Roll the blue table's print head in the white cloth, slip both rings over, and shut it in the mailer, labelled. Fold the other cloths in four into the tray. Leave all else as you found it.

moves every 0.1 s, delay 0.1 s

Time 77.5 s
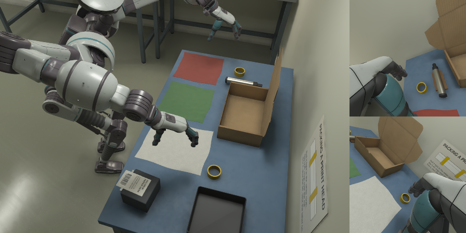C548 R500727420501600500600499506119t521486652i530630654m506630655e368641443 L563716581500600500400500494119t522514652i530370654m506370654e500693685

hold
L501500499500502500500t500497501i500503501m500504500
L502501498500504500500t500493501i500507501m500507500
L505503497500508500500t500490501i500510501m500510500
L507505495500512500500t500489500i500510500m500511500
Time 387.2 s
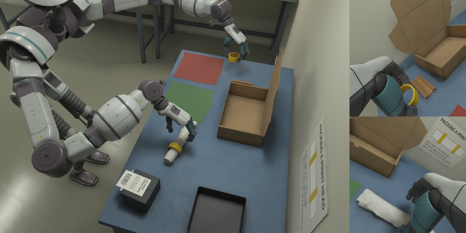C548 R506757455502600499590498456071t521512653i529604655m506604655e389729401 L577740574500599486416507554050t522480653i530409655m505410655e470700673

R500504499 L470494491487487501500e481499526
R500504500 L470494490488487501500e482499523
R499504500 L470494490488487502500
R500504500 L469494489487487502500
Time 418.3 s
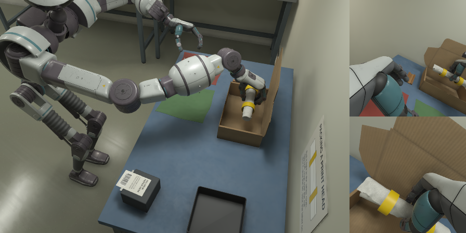C548 R587742492505600502596496471031t520528654i529580655m506580655e451708461 L520725574524564427405500469083t521494653i530390655m505390655e430716706

R499510497
R498513497
R498513497
R498513497
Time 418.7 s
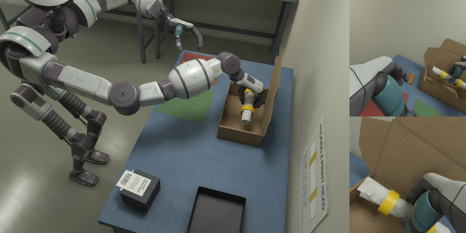C548 R587748491505600502596496471031t520528654i529580655m506580655e450711460 L520725574524564427405500469083t521494653i530390655m505390655e430716706

R499514498
R499515500
R500514501
R499514501
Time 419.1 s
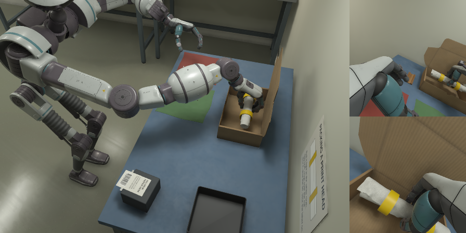C548 R587754491505600502596496471031t520528654i529580655m506580655e450714460 L520725574524564427405500469083t521494653i530390655m505390655e430716706

R499514500
R499515499e498505499
R500514499e499504500
R500513500e498505500
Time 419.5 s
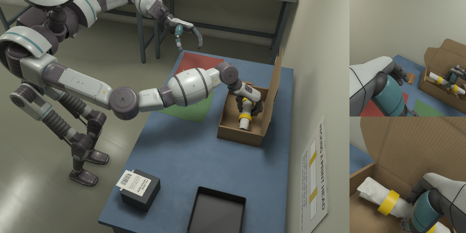C548 R586761490505600502596496471031t520528654i529580655m506580655e449717460 L520725574524564427405500469083t521494653i530390655m505390655e430716706

R499512501e499506501
R499509501e499504500
R499505500
hold
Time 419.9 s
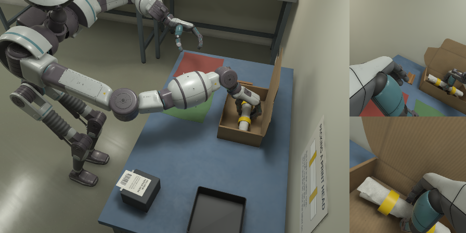C548 R586765491505600502596496471031t520528654i529580655m506580655e449719461 L520725574524564427405500469083t521494653i530390655m505390655e430716706

hold
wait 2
R500499500
R500500500
R500501500
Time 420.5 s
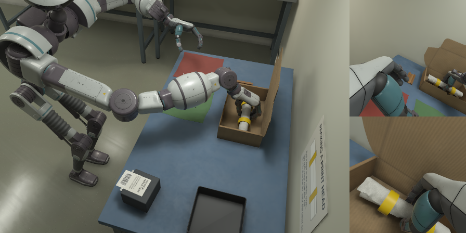C548 R586765490505600502596496471031t520528654i529580655m506580655e449719461 L520725574524564427405500469083t521494653i530390655m505390655e430716706

R500502500
R499503500
R499503501
R499503500
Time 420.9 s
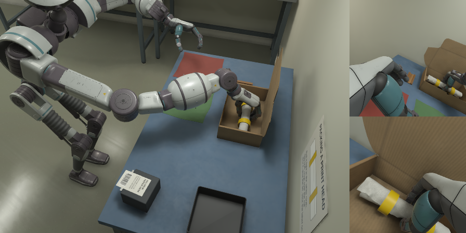C548 R586767490505600502596496471031t520528654i529580655m506580655e449720461 L520725574524564427405500469083t521494653i530390655m505390655e430716706

R500503500
R500503500
R500502501
R500501500
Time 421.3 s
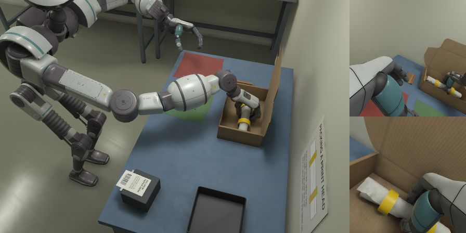C548 R586769491505600502596496471031t520528654i529580655m506580655e449721461 L520725574524564427405500469083t521494653i530390655m505390655e430716706

R499500500
R499499500
hold
hold
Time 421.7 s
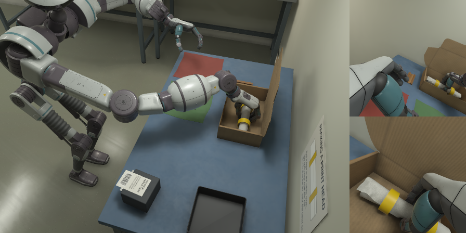C548 R586770490505600502596496471031t520528654i529580655m506580655e448721461 L520725574524564427405500469083t521494653i530390655m505390655e430716706

hold
R500500500t503522495i500487496m500493497
Rt502510498i500499499m500503499
Rt501496499i501512499m500511499
Rt501491500i501516500m500516500
Rt500489500i500515500m500515500
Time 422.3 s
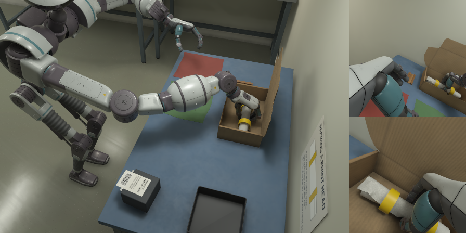C548 R586770490505600502596496471038t521528653i530587654m506587654e449721461 L520725574524564427405500469083t521494653i530390655m505390655e430716706

Rt500493500i500507500m500507500
Rt500498500i500501500
Rm500499500
hold
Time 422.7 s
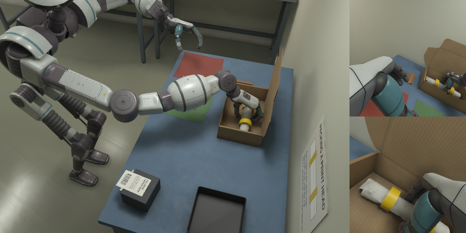C548 R586770490505600502596496471057t521519653i530596655m506597655e448721461 L520725574524564427405500469083t521494653i530390655m505390655e430716706

hold
R500495500
R500490500
R500481500
R499474500
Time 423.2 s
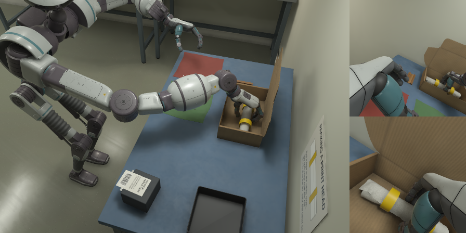C548 R586767491505600502596496471056t521520653i530596655m506596655e449720461 L520725574524564427405500469083t521494653i530390655m505390655e430716706

R499468500
R497467499e501484494
R495468499499500499500e499484490
R493467499498500498500
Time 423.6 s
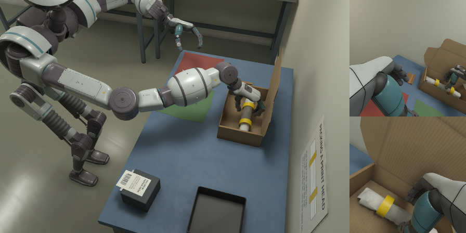C548 R586755490505600502596496471056t521520653i530596655m506596655e449714458 L520725575524564427405500469083t521494653i530390655m505390655e430716706

R491468499498500499500
R491468498498500499500
R489471496498499498500
R486476493498499497500
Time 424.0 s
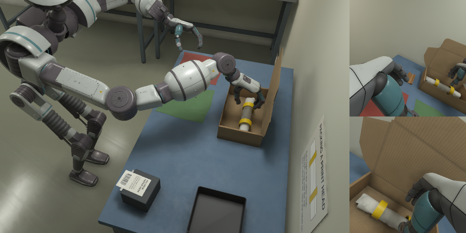C548 R582742490508600499595492471056t521520653i530596655m506596655e447710453 L520725574524564427405500469083t521494653i530390655m505390655e430716706

R481483486498498496500
R478488483499497496500e481503466
R475493479499497495500
R475493478499497495500
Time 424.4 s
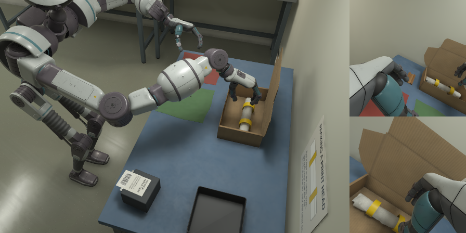C548 R575735484514599496596486474056t521520653i530596655m506596655e440712440 L520725575524564427405500469083t521494653i530390655m505390655e430716706

R474494478499496495500
R475493479500496495500
R474494478500496495500
R474493478499497495500e471504468
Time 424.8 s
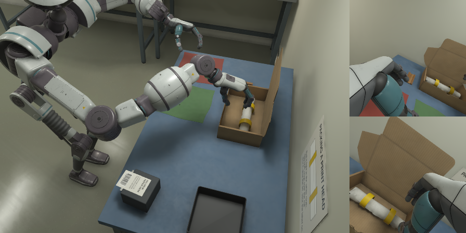C548 R565732475522597496595478479056t521520653i530596655m506596655e429716427 L520725575524564427405500469083t521494653i530390655m505390655e430716706

R474494478499496495500
R475493479499496495500
R475494478500496495500
R475493478499497495500
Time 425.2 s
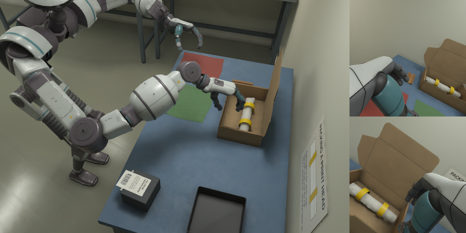C548 R555729467530595495594470484056t521520653i530596655m506596655e417718415 L520725574524564427405500469083t521494653i530390655m505390655e430716706

R474494478499497495500
R474493479499496495500e466500475
R475494480500496495500e466499477
R478494481500497495500e469499480
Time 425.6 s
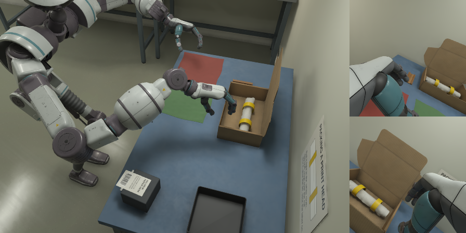C548 R545726458537593496592462489056t521520653i530596655m506596655e403718405 L520725575524564427405500469083t521494653i530390655m505390655e430716706

R483496485500498496500
R489499490499498498500
R495499496
hold
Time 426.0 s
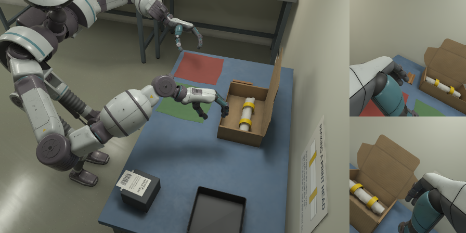C548 R539725452542591496590457492056t521520653i530596655m506596655e396718401 L520725574524564427405500469083t521494653i530390655m505390655e430716706

R500500500
hold
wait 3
R501501500
hold
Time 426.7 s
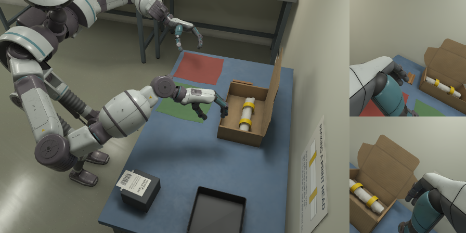C548 R539725452542591496590458493056t521520653i530596655m506596655e396718401 L520725574524564427405500469083t521494653i530390655m505390655e430716706

hold
hold
R500500498503501500500t500498500i500502500m500502500 L505500499499501500500t500502500i500498500m500498500
R501500496506501499500t500495500i500505500m500505500 L511500499t500505500i500495500m500495500
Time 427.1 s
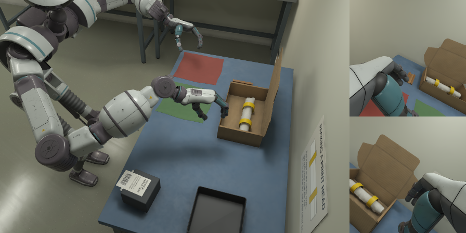C548 R539725452542591497590458492057t521519653i530596655m506597655e396719401 L520725574524564427405500469084t521494653i530390655m505390655e431716706

R503501493510502499500t500492500i500508500m500508500 L521501497497502500500
R505501490514503499500t500490500i500510500m500510500 L528501496496502499500
R506502488517503499500t500489500i500511500m500511500 L533501495495503499500
R506502488518503498500t500489500i500510500m500510500 L535500496495503499500
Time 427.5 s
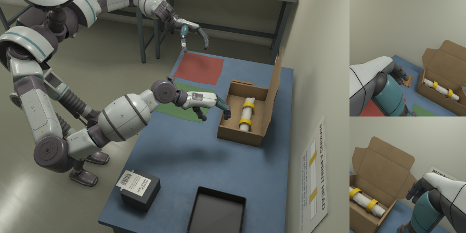C548 R541725449543589511589459481079t521509653i530608655m506608655e394722400 L530725573522560423404499472092t521499653i530386655m505386655e434721703

R505501487518503498500m500507500 L536500495495503498500
R504501487518504499500 L536500495495503498500e514512486
R505501487518504499500 L535501495495503498500
R505503488518503498500e493508499 L536500496495502499500
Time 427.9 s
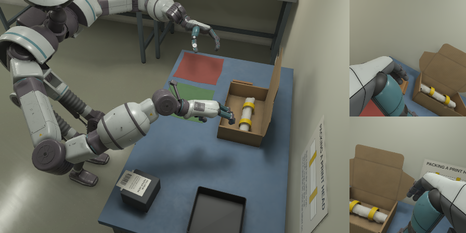C548 R543725445546583531587464467093t521501653i530614655m506615655e391725400 L545724571519555418403499477092t521499653i530385655m505386655e440726697

R505503488518503498500e494509500 L535501495495502499500
R505502488519504498500e494509500 L536500495495503499500
R505502489519504498500 L535500495495503498500
R505503489518504498500 L536501496495502498500
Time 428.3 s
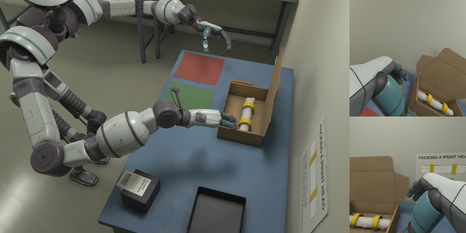C548 R545725441550572549585472454093t521501653i530614655m506615655e389729400 L559724569515549414402499482093t521499653i530385655m505386655e447731690

R505503489518503499500 L535501495494502499500
R505502489518503499500 L536500494494502499500
R505503488518504499500 L536501495495503499500
R505503489518504498500 L536500495495503498500e518504477
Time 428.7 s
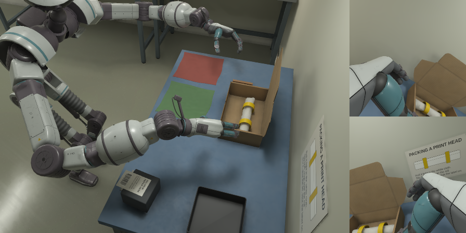C548 R547726437553557562582484445093t521501653i530614655m506615655e388734401 L573724566512542410401499486093t521499653i530385655m505386655e454735681

R506503489518504498500 L536501495495502499500
R507503490518503498500 L536500494495502499500
R512504490517502498500 L537502492494503499500
R520503490515500497500 L539501490493503499500
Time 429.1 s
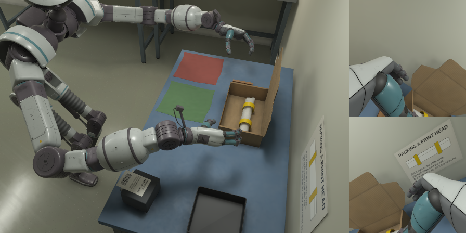C548 R550726434557539572579496439093t521501653i530614655m506615655e388739404 L587724564508535407400500491093t521499653i530385655m505386655e462737669

R532503491512498496500 L542503486492503499500
R541502492510497495500 L545502483492504499500
R548502491508496495500 L546504480491505500500
R549502492508495495500 L545503479490504500500
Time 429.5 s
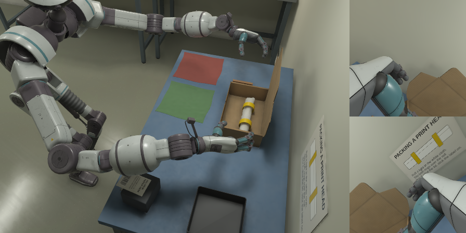C548 R565727430556524579582500443093t521501653i530614655m506615655e403742414 L604724557502524403400500498093t521499653i530385655m505386655e472740647

R546501499507496495500 L537503475491503500500
R539501509505497496500 L527502470494503499500
R528500522503499497500 L511499465496502499500e511492464
R519499531 L499499464e504500482
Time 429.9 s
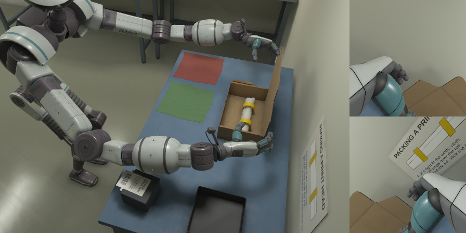C548 R581727433552514584585500448093t521501653i530614655m506615655e421740429 L615725546496514401400500504093t521499653i530385655m505386655e481736624

R511500529 L492500471
R506497522 L493498479
R502499511500500500500 L496500490
hold
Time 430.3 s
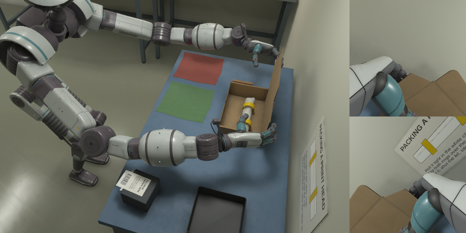C548 R584727443552514584585500447093t521501653i530614655m506615655e423742432 L613724536497514401400501503093t521499653i530385655m505386655e480738623

hold
hold
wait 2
R499500500
R498500500 L498500501
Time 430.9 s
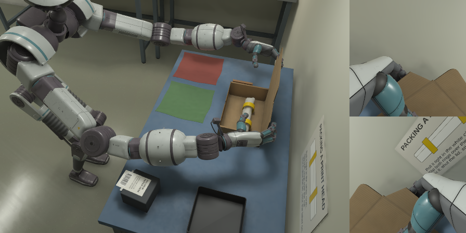C548 R584727443552514584585500447093t521501653i530614655m506615655e423742432 L613725536497514401400500503093t521499653i530385655m505386655e480738623

R496500501e494500494 L495500502
R494500502 L493500502
R492500503 L492499502
R491501503 L492499502
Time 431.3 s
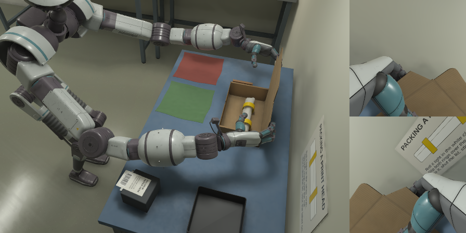C548 R582727443552514584585500447093t521501653i530614655m506615655e420742430 L611725537497514401400500503093t521499653i530385655m505386655e479740626

R491501503 L492500503
R491500502 L491500503
R491499503 L491500503
R491500504i499501500 L491500502
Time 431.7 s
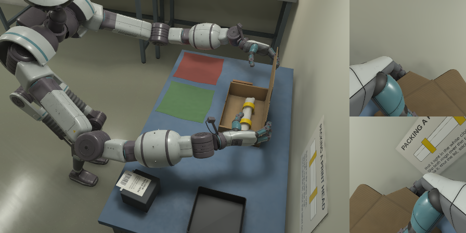C548 R579727444553514584585500447093t521501653i530614655m506615655e417744427 L608725538497514401400500503093t521499653i530385655m505385655e477742630

R492500504 L492500501
R493500504 L492500501
R495500503 L494499501m501501500
R496499502i501499500m500498500 L496500501
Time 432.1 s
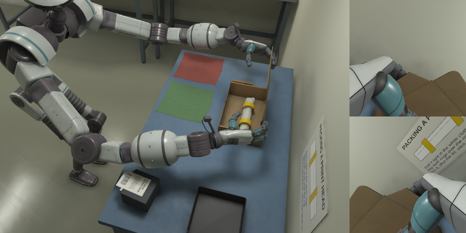C548 R576727445553514584585500447094t521501653i529615655m506616655e414746425 L605725539497514401400500503093t521499653i530385655m505384655e475744633

R498499501 L498500500
hold
Rm501497500
hold
Lm500502499
R500500500t500504500i500497500m499500500 Lt500496500i500503500m499500500
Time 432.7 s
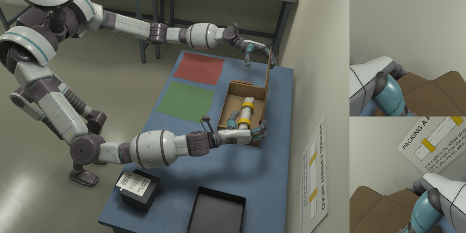C548 R575727446552514584585500447093t521501653i530614655m506615655e413746425 L604725539497514401400500503094t521499653i530385655m506384655e475744634

R502500499499500500500t500507500i500494500 L501499500t500493500i500506500
R504499498t500510500i500491500m500501500 L504499500501500500500t500490500i500509500
R506499496498500500500t500511500i500490500 L507499499502500499500t500489500i500499500
R507498495497500500500t500511500i500503500 L509499499502500499500t500489500i500497500
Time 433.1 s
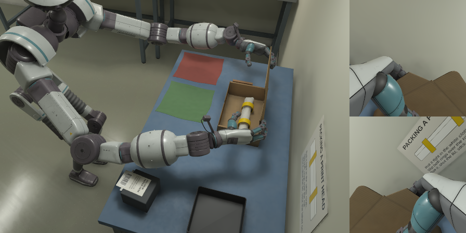C548 R576727445552515584585500447082t521509653i530608655m506616655e415745426 L605724539497515401400501503082t521491653i530392655m505384655e476743632

R508498495497500500500t500510500 L510499499502500498500t500490500
R508498494497500500500t500509500 L511498500503500498500t500490500
R509499494497501500500t500508500 L511499499503499498500t500492500
R509498494496501500500t500498500i500498500m500498500 L512498499503499498500t500502500i500502500m500502500
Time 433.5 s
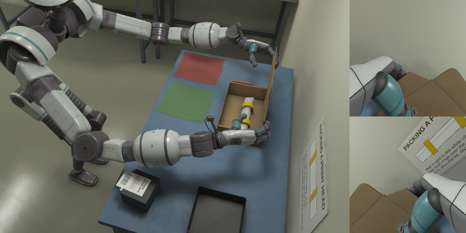C548 R579726443552518583585497447072t521521653i530612655m506616655e419742428 L609724539497518402400503504072t521478653i530388655m505384655e479740628

R509499495t500500499i500494500m500496500 L511499498503500499500t501500500i500506500m500504500
R509499494497500501500t500498500i500498500m500497500 L511498499503500499500t500502500i500502500m500503500
R509499494497500501500t500501500i500497500m500495500 L511498500503499498500t500499500i500504500m500505500
R509497494496500500500i500495500m500493500 L511500500503499498500i500506500m500507500
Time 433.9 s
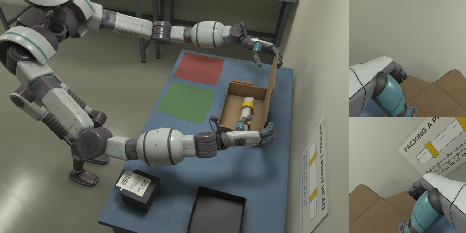C548 R583726441552522582585496447069t521521653i530608655m506613655e423738430 L614724538498522402400505503068t521479653i530392655m505388655e481736624

R508499495497500500500t500501500i500491500m500490500 L510498499503500498500t500499500i500509500m500510500
R507498496497501500500t500501500i500489500m500489500 L508499499t500499500i500510500m500510500
R505500496i500489500m500489500 L506499499t500499500i500511500m500511500
R503500498t500501500i500495500m500489500 L504499500501499500500t500498500i500505500m500511500
